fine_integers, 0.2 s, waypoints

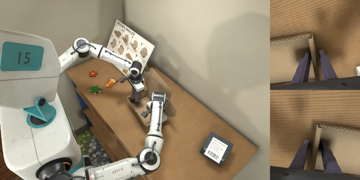R 551 -56 17, 0 0 -100, 2 100 0, 34. L 555 174 25, 0 0 -100, 3 100 0, 26. Base. Camera 180 -496 979, 32 58 -75, 87 -49 0
55135,-5578,1665,-327,-31413,44,3401,55477,17369,2542,470,31411,10,2562,0,0,0

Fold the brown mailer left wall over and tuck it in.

55140,-5600,1647,-330,-31411,47,3401,55489,17361,2550,476,31421,23,3383,2,0,0
